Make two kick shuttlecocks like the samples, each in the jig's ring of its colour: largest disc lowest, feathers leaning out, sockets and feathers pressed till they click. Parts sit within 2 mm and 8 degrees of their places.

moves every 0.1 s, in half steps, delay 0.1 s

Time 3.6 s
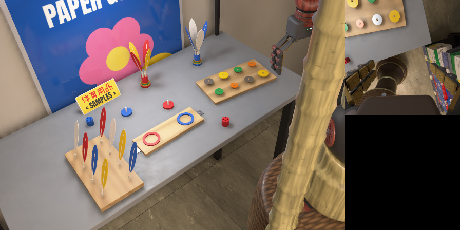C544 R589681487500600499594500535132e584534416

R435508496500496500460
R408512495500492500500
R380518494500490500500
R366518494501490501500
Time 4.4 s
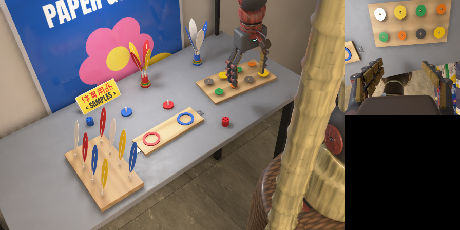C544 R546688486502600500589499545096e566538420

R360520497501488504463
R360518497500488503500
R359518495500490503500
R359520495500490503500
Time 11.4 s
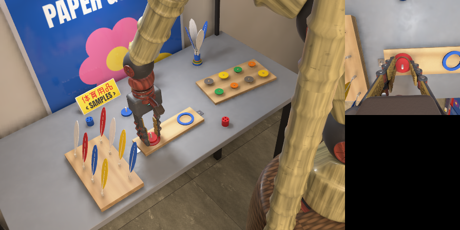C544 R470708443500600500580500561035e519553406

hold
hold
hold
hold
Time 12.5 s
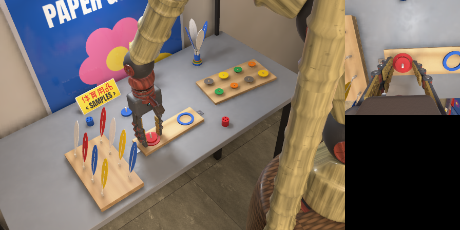C544 R470708443500600499580500561050e519553406

hold
hold
hold
hold
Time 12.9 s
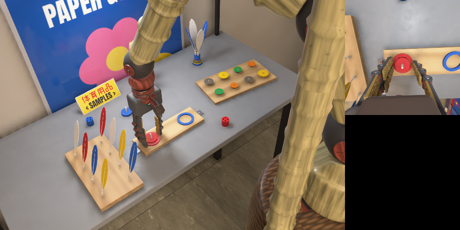C544 R470708443500600499580500561050e519553407

hold
hold
hold
hold
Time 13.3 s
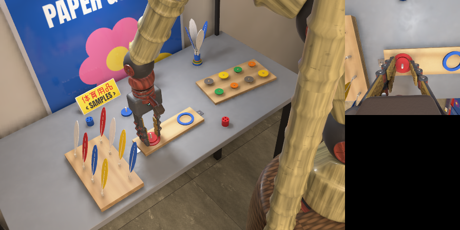C544 R470708443500600499580500561036e519553407

hold
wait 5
R501496501
R501496504
hold
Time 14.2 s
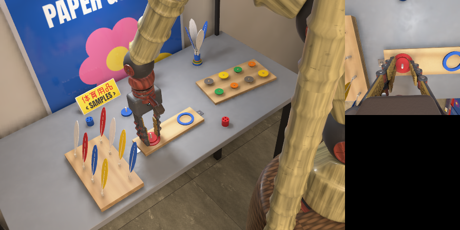C544 R470708443500600499580500561035e519553407

R501498501
hold
R501496501503500500500
hold
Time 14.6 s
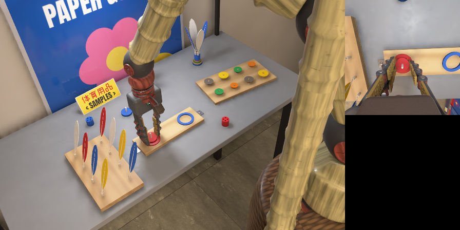C544 R470708444500600499580500561035e519553407

hold
hold
R501498501500500500514
hold
hold
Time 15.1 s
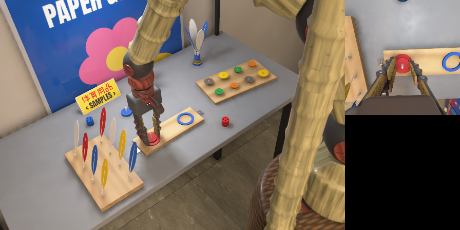C544 R470708444500600500579500561035e519553407

R501496501501500501500
hold
hold
hold
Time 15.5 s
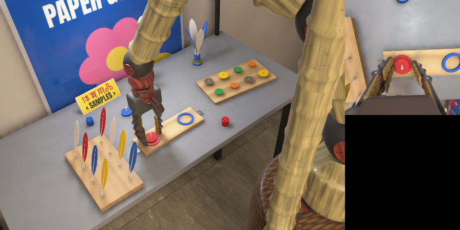C544 R470708444500600500579500561049e519553407

hold
hold
hold
R503488500500500500497
R503476500
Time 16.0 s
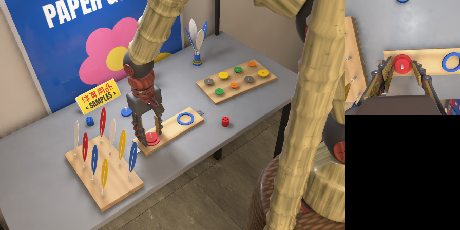C544 R470708444500600500579500561049e519553407

R506456506
R513442516
R526438536500502500500
R543446556500504500500
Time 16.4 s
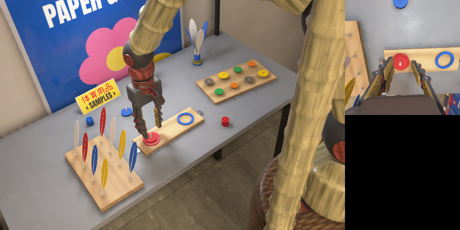C544 R471700446500600500579500561046e522549405

R564468577500506500500
R577482593500506500500
R588496599500506500500
R591498599501506499500
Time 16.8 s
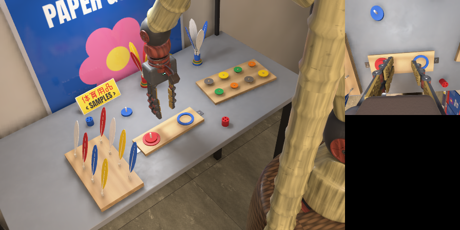C544 R483694462499600500582501558046e531545411

R592500597501506499500
R591500599501506499500
R593502599501506499500
R593502599501506499500
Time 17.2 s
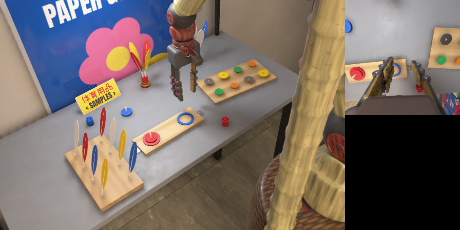C544 R501695482499600499584501554046e540547421

R593502599501506499500
R591502599501506499500
R588502599503506500500
R585502593503506500500
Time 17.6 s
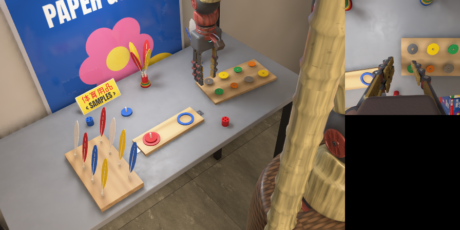C544 R519696502499600499586501551046e548552432

R575506580503506497500
R559508563503504497500
R535510539
R517508520503502500500
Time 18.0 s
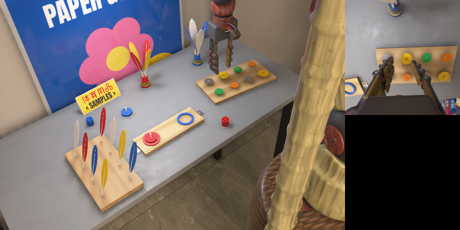C544 R533698517500600500588501548046e556558441

R506504506
hold
hold
R500496497500500500500
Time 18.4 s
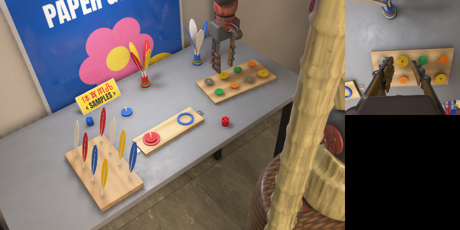C544 R534699519500600500588500547046e557559443

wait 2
R503502497
R503508497
R503518494
R503524494
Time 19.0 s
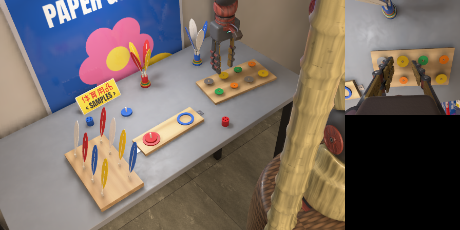C544 R534700519500600500588500547046e557560443

R503530494
R503528497500500500485
R503520497
R501512499
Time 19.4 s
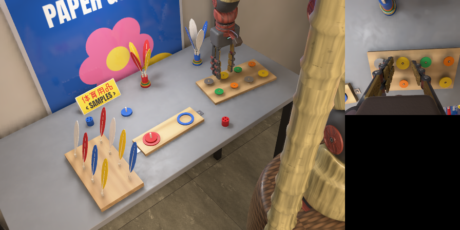C544 R534706518500600500588500547046e556563445

R503504497500500500500
hold
hold
hold
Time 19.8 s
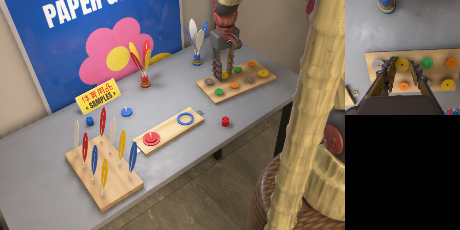C544 R534708518500600500588500547036e556564445

R500486497
R497472494
R486452486
R472438471
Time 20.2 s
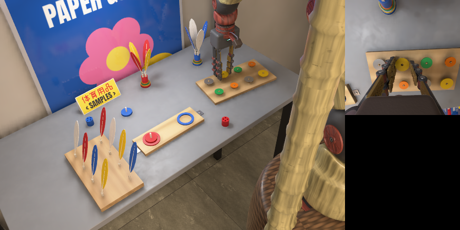C544 R534706518500600500588500547035e556563444

R450430448
R432436427500498500500
R418452407499496499500
R411468397497494500500
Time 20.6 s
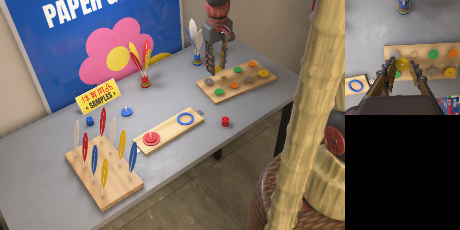C544 R525694509500600501588500547035e553553435

R408482391497494500500
R407488390499494501500
R408490388499494501500
R408490388499492501500
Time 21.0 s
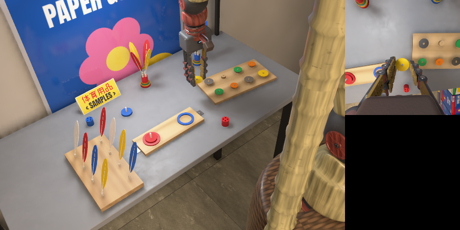C544 R506690488501600501586499551035e544546423

R408490388499492501500
R408492388497494503500
R410492390497494503500
R411496394499492501500
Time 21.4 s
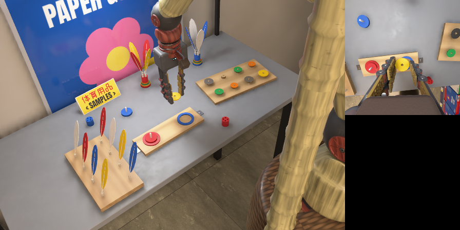C544 R488688466501600501584499555035e536542411

R423502407499490501500
R439508426499492501500
R462512453497494503500
R481512474
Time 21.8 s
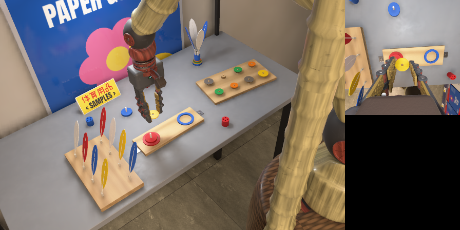C544 R472689448501600501580499559035e528542402

hold
hold
hold
hold
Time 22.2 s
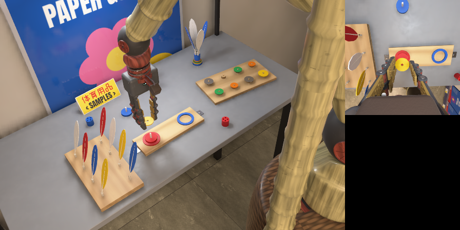C544 R469691445500600500580500560035e526543401

R503504497
R503512497
R504524496
R506532494
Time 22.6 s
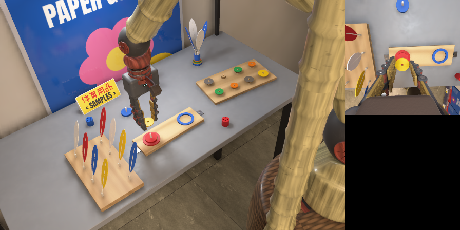C544 R469692444500600500580500560035e526544402

R506538494
R506536494
R504526496
R503514497
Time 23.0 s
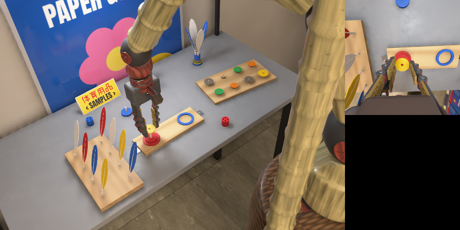C544 R470700443500600500580500560035e523548404

hold
hold
R503496500
hold
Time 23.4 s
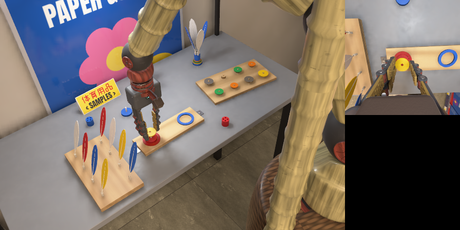C544 R470702443500600500580500560035e522549404

hold
R501498499
R503500500
R504504499
R504506499
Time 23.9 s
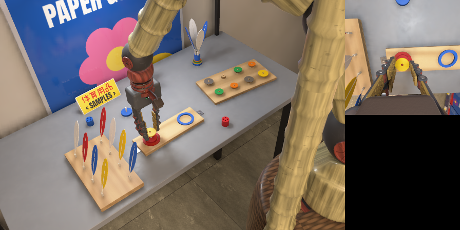C544 R470702443500600500580500560035e522549404

R503508497
R501508499
R501508499
R503508500
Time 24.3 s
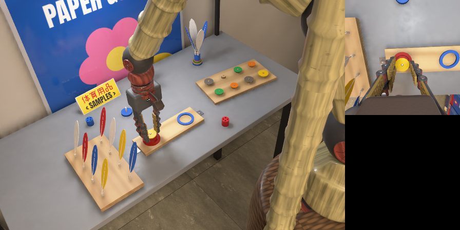C544 R470705443500600500580500560035e521551405

R503508500
R504508499
R503504497503500500500
R501500499
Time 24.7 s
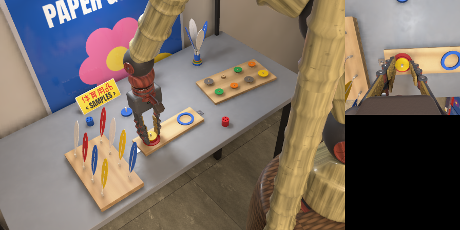C544 R470707444500600500580500560035e520552406

hold
hold
R503498500500500500511
hold
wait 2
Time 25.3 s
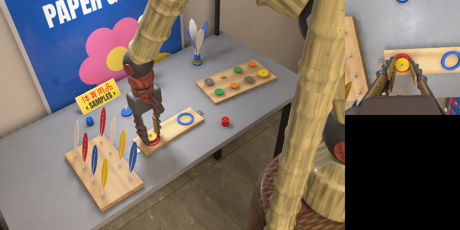C544 R470707443500600501580499560035e520552406

hold
hold
hold
hold
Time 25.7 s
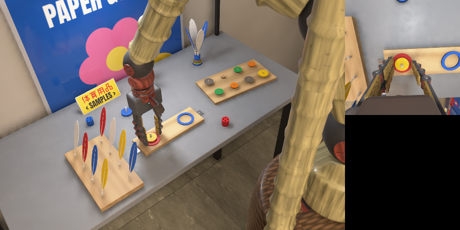C544 R470707444500600501580499560046e520552406

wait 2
R501486499
R503476500500500500497
R506458509
R514450520
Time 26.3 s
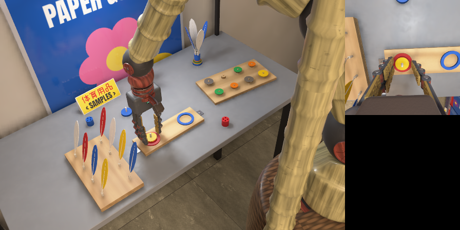C544 R470706444500600501580499560046e520551405

R526448544
R540458564500502500500
R555470586500504500500
R569484597500506500500
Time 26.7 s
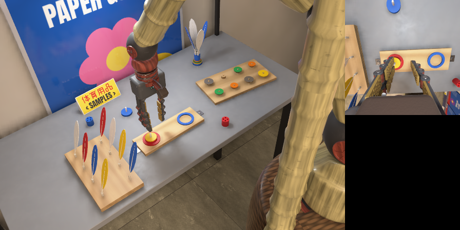C544 R474697451500600501580499560043e526547407

R579494601500508500500
R582494602500510500500
R582494599501510499500
R582494599501510499500
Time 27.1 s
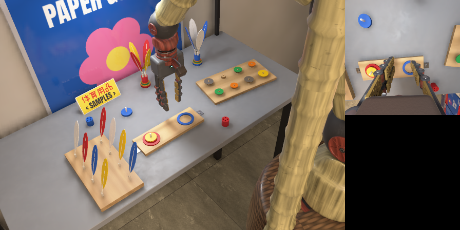C544 R488695471499600500583501556043e534547416

R582496599501508499500
R582496602501508499500
R582502599501508499500
R578504594501508499500
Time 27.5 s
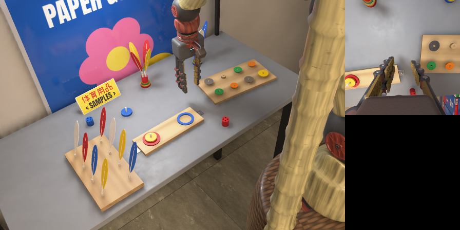C544 R504695492500600500586500551043e542551427

R565510579
R553514560
R532516536
R518510519
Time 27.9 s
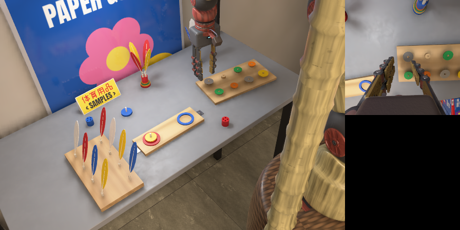C544 R518697508500600499588500548043e548556436

R507504504
R503498500
hold
hold
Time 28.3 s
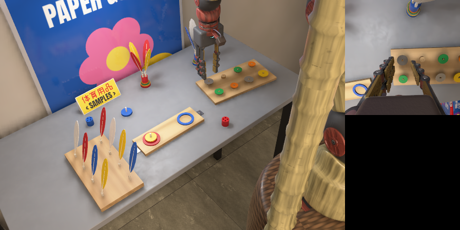C544 R520699511500600500588500548043e549558438

hold
R501502499
R501508499
R501518499501502501500
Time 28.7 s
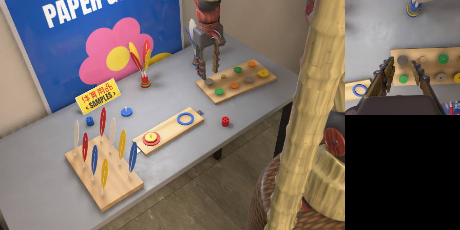C544 R520700511500600500588500548043e549558438

R503526500
R504530499
R504530499500500500485
R503522497
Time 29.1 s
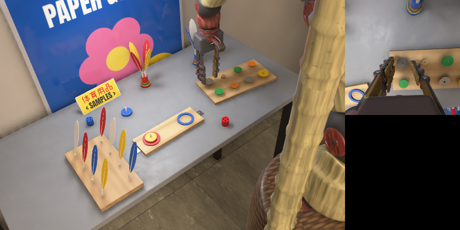C544 R520705511500600501588500547043e548561440

R503514497
hold
hold
hold
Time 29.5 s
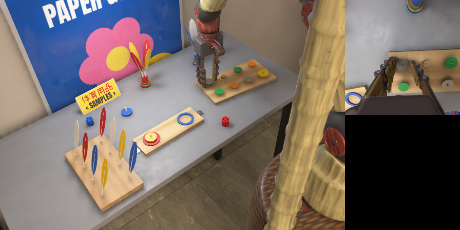C544 R520708511500600500588500547038e548563441

hold
R501498499
hold
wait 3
R503486497
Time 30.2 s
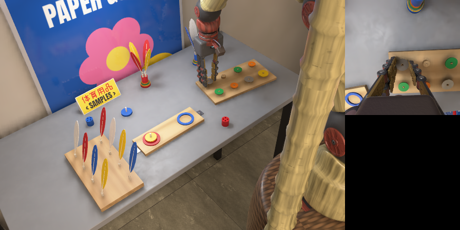C544 R520708511500600501588500547032e548563441

R500474494
R495452483
R485438464
R465436439500498500500
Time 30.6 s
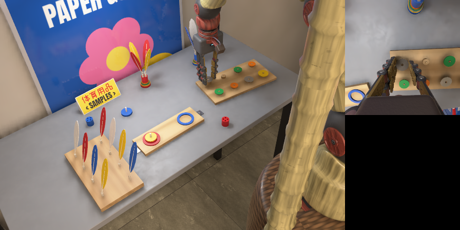C544 R519704510500600501588500547032e548560439

R449448416499496501500
R429468399497494500500
R415480393499494501500
R410490387497494500500
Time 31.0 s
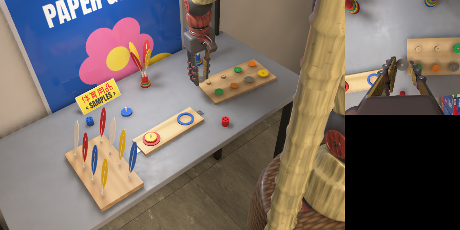C544 R510694495500600501587500549032e545550428

R410492387499494501500
R411490386499494501500
R412490387499494501500
R411488388499492501500
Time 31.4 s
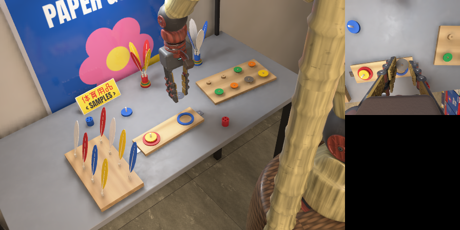C544 R491693472500600501585499553032e536546415

R415490390499490501500
R426492404497490503500
R444494423497492503500
R465500453497494503500
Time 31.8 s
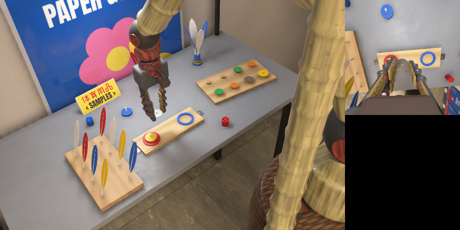C544 R474691451500600501582499558032e529544404

R483502474499496501500
hold
R500498497
hold
